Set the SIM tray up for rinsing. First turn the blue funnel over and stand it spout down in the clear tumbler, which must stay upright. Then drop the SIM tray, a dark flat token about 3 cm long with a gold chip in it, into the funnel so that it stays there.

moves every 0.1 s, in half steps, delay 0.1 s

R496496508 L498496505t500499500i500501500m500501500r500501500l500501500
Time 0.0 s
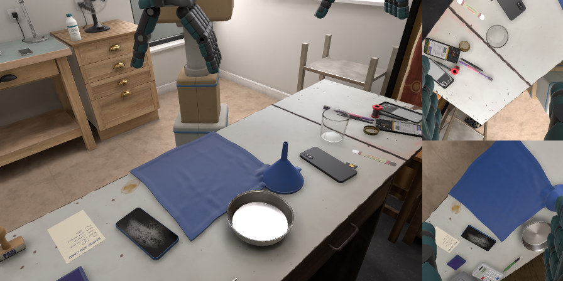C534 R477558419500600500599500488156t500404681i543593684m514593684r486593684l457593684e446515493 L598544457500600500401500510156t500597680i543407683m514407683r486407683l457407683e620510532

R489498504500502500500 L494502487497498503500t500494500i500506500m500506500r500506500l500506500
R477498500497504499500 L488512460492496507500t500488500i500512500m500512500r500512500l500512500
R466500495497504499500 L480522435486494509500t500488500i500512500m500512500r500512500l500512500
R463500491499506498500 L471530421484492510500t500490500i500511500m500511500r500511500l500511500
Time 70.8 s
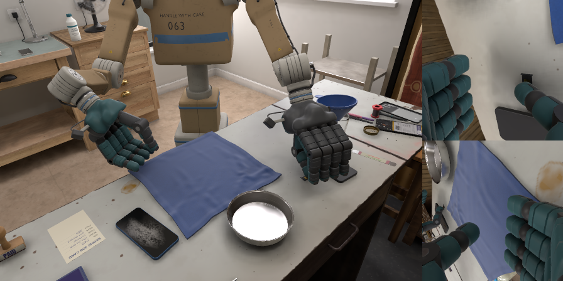C534 R448621415570567475437574523036t500468680i543530683m514530683r486530683l457530683e400598512 L565628396518581445474558577060t500545680i543459684m514459684r486459684l457459684e568603510

hold
hold
L499494504t500500501i500503500m500503500r500503500l500503500
L501484504t500493501i500509500m500509500r500509500l500509500
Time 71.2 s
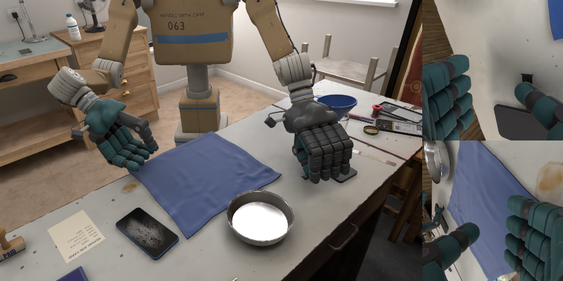C534 R448621414570567475437574523036t500468680i543530683m514530683r486530683l457530683e400598512 L565628397518582446474557578060t500545680i543459684m514459684r486459684l457459684e568603510

L499472503504506499500t500488501i500513500m500513500r500513500l500513500
L497466503508514497500t500488500i500513500m500513500r500513500l500513500
L498476505511524496500t500487500i500511500m500511500r500511500l500511500
L498490505516530497500t500489500i500506500m500506500r500506500l500506500
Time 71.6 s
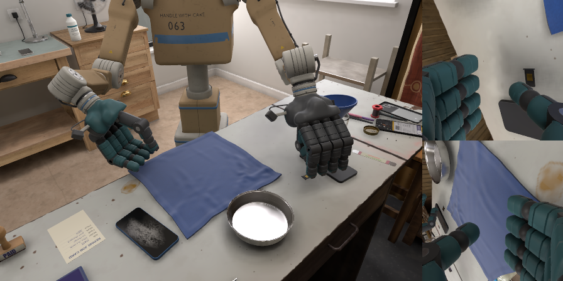C534 R448621415570567475437574523036t500468680i543530683m514530683r486530683l457530683e400598512 L565624397514584448483553583034t500534681i543474684m514474684r486474684l457474684e571599507

L498498505518532496500t500494500i500504500m500504500r500504500l500504500
L498496505517532494500t500498500i500501500m500501500r500501500l500501500
L498498507517532494500t500496498i500502499m500502499r500502499l500502499
L498498505518532496500t500497500i500501500m500501500r500501500l500501500
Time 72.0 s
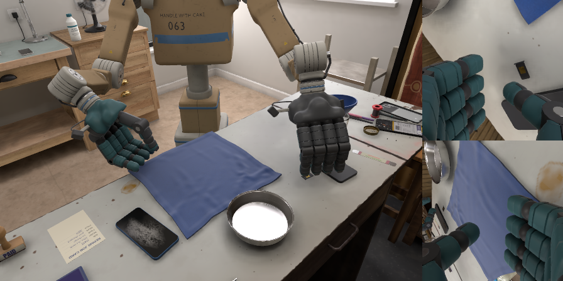C534 R448621414570567475437574523036t500468680i543530683m514530683r486530683l457530683e400598512 L565625398505591459510540591024t500527680i543478683m514478683r486478683l457478683e573594503

L496500506518532496500
L496500506517532494500
L496502508517532494500t500499500
L496500506518532496500
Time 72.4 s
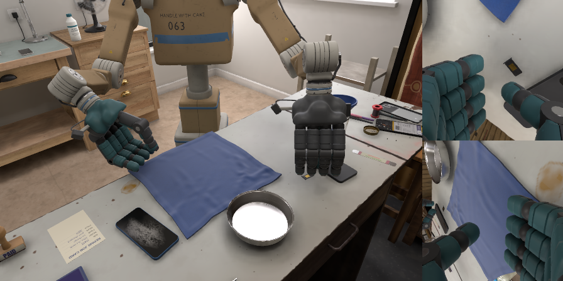C534 R448621414570567475437574523036t500468680i543530683m514530683r486530683l457530683e400598512 L564626399501595470531528591022t500526681i543478684m514478684r486478684l457478684e572589498

L496500506518532496500
L496500506517532494500
L496502506517532494500
L494500506517532494500
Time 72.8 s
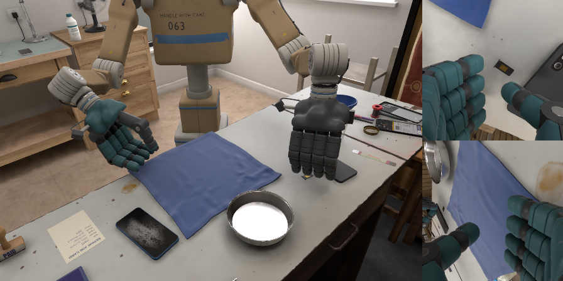C534 R448621414570567475437574523036t500468680i543530683m514530683r486530683l457530683e400598512 L564627399498599485557513581022t500526681i543478684m514478684r486478684l457478684e568582492

L494500506517532494500
L496500506517532494500
L496502508517532494500
L494500508515530495500
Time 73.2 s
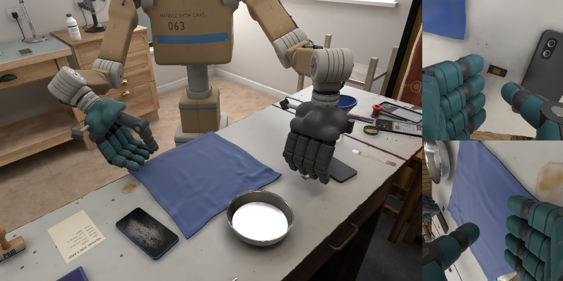C534 R448621414570567475437574523036t500468680i543530683m514530683r486530683l457530683e400598512 L563629400500600500575500566022t500526681i543478684m514478684r486478684l457478684e561574485

L494498508509518495500
hold
hold
hold
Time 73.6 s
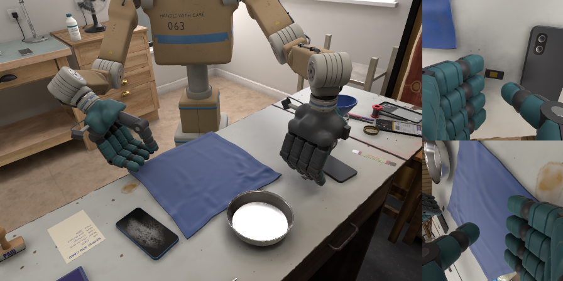C534 R448621415570567475437574523036t500468680i543530683m514530683r486530683l457530683e400598512 L563629400502600502579497562022t500526681i543478684m514478684r486478684l457478684e559571483

L498510507498498501500
L498524511498496501500
L496528512
L496520508
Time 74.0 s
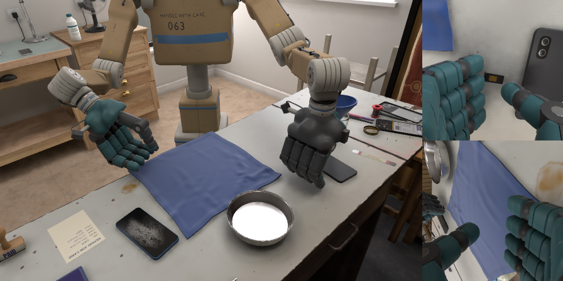C534 R448621414570567475437574523036t500468680i543530683m514530683r486530683l457530683e400598512 L563634401502600501578498563022t500526681i543478684m514478684r486478684l457478684e559574484

L498508507
Li500499500m500499500r500499500l500499500
hold
hold
Lt500495500i500505500m500505500r500505500l500505500
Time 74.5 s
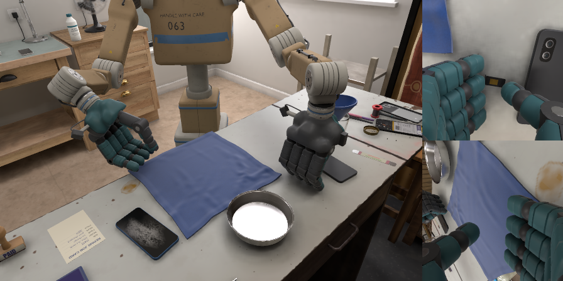C534 R448621415570567475437574523036t500468680i543530683m514530683r486530683l457530683e400598512 L563635401502600501578498563021t500526680i543478683m514478683r486478683l457478683e559575484

hold
Lt500495500
Lt500495500i500505500m500505500r500505500l500505500
Lt500495500i500505500m500505500r500505500l500505500
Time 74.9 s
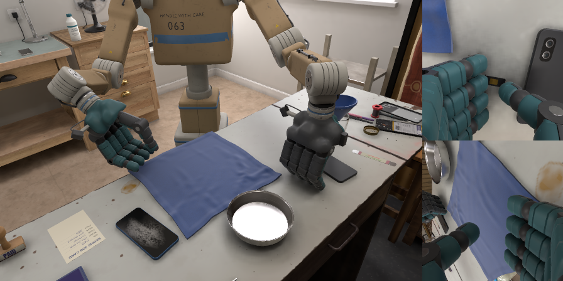C534 R448621414570567475437574523036t500468680i543530683m514530683r486530683l457530683e400598512 L563635401502600501578498563012t500521680i543484683m514484683r486484683l457484683e559574484

Lt500495500i500505500m500505500r500505500l500505500
L498502507t500495500i500505500m500505500r500505500l500505500
Lt500495500i500505500m500505500r500505500l500505500
L498502507500500500500t500499500i500500499m500501500r500500499l500500499
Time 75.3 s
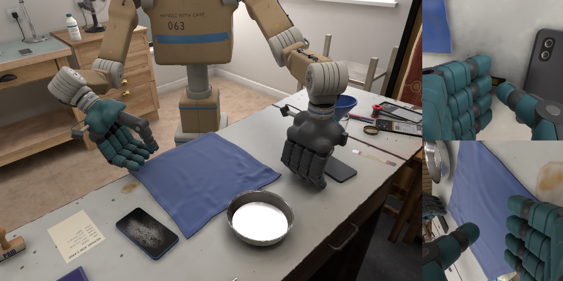C534 R448621415570567475437574523036t500468680i543530683m514530683r486530683l457530683e401598512 L563634401502600501578498563004t500519681i543489684m514489684r486489684l457489684e559574484

L498504507t500494497i500502499m500502499r500502499l500502499
Lt500488495i500504498m500504498r500504498l500504498
Lt500485494i500506498m500506498r500506498l500506498
Lt500485494
hold
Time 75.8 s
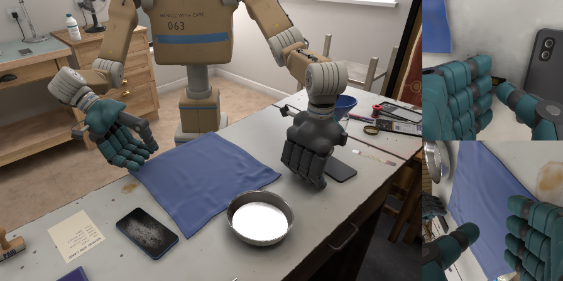C534 R448621415570567475437574523036t500468680i543530683m514530683r486530683l457530683e400598512 L563634401502600501578498563004t500519681i543488684m514488684r486488684l457488684e559574484

hold
L498498507
L498492507
L498486507
L498478507
L498470507
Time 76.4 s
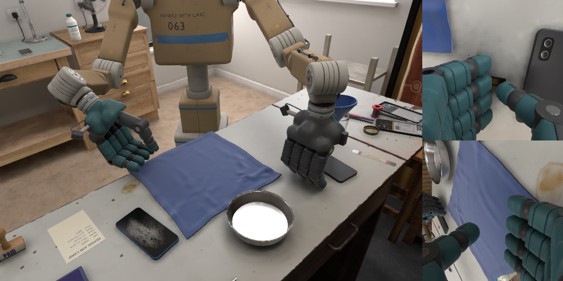C534 R448621414570567475437574523036t500468680i543530683m514530683r486530683l457530683e400598512 L563633401502600501578498563004t500519681i543488684m514488684r486488684l457488684e559574484

L498468505
L498478505
L498490505
hold
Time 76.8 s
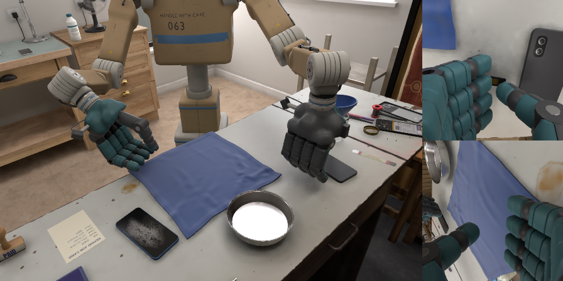C534 R448621414570567475437574523036t500468680i543530683m514530683r486530683l457530683e400598512 L563629401502600501578498563004t500519681i543488684m514488684r486488684l457488684e560573484

R499496503
hold
hold
L498494507
hold
L498494507
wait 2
L505476515492488501500
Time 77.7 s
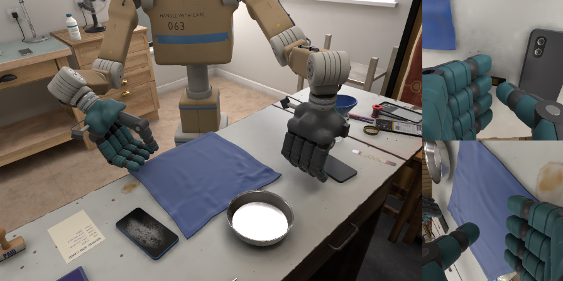C534 R448621414570567475437574523036t500468680i543530683m514530683r486530683l457530683e400598512 L563629401502600501578498563004t500519681i543488684m514488684r486488684l457488684e560574484

L511456526483478499500
L515448533479474501500
L513448532479472501500
L514446529479472501500
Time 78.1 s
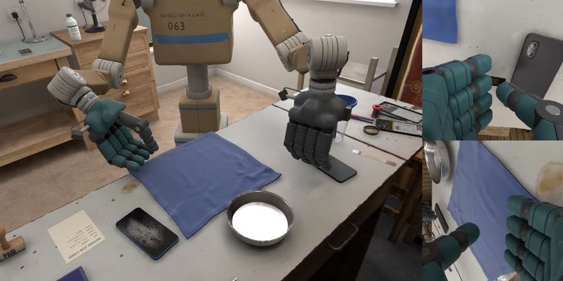C534 R448621415570567475437574523036t500468680i543530683m514530683r486530683l457530683e400598512 L565620406503599488567507574004t500519681i543488684m514488684r486488684l457488684e571583494

L512446530480472503500
L514448529480472503500
L517448530480472503500
L518448534482472502500
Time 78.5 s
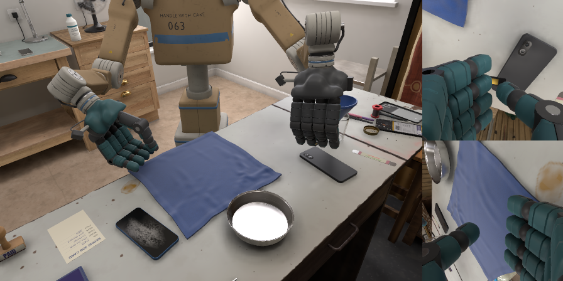C534 R448621414570567475437574523036t500468680i543530683m514530683r486530683l457530683e400598512 L568610412506596473550521584004t500519681i543488684m514488684r486488684l457488684e582586502

L519450538482470502500
L524454545484470501500
L528456552485470501500
L536462564488470502500
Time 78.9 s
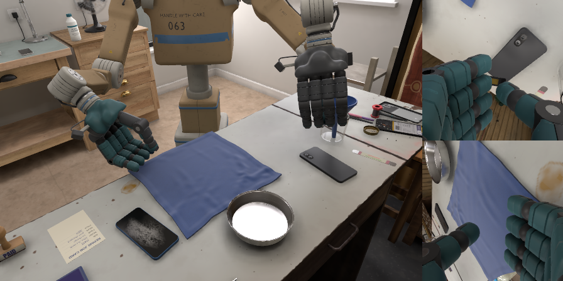C534 R448621414570567475437574523036t500468680i543530683m514530683r486530683l457530683e400598512 L573600420512592462531533589004t500519681i543488684m514488684r486488684l457488684e593585511

L544472574491470505500
L548486579498472505500
L549496581504478505500
L548502579506482506500
